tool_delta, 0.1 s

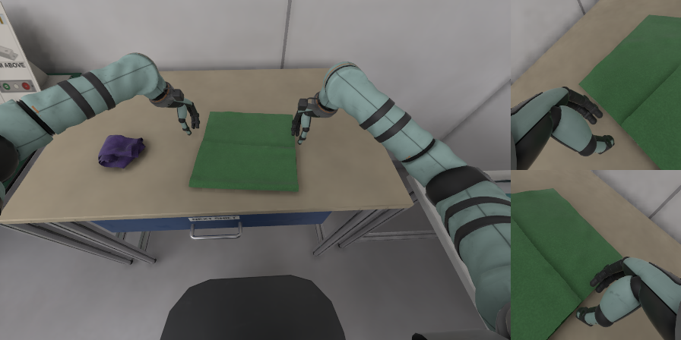R 128 443 414, -18 93 -33, -15 30 94, 36, tips 13 15 104, 18 64 105, 3 64 105. L -187 442 444, 16 93 -34, -23 -30 -93, 29, tips 13 -18 104, 18 -61 105, 3 -60 105. Base. Head -3 49. Camera 630, 1 83 55, 100 -1 0

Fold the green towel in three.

R488510480492495501501t500500500i500500500m500500500 L494495484508495500499t500500500i500501500m500500500 B500500500 E500501
